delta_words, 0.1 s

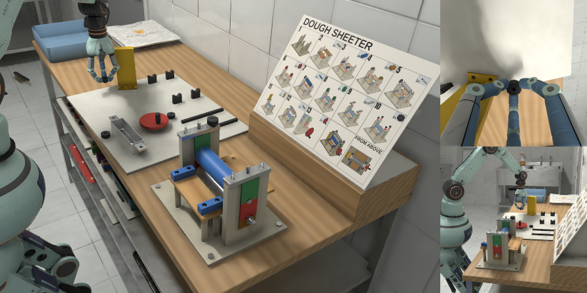R -394 594 1304, 0 100 0, -98 0 19, 21, tips 0 -18 147, 16 9 146, -16 9 147. Base. Camera 660, 1 56 83, 100 -2 0

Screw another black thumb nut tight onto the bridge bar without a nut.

R right 13 up 28 near 26 cw 1 close 14t500509496i489495495m513493494
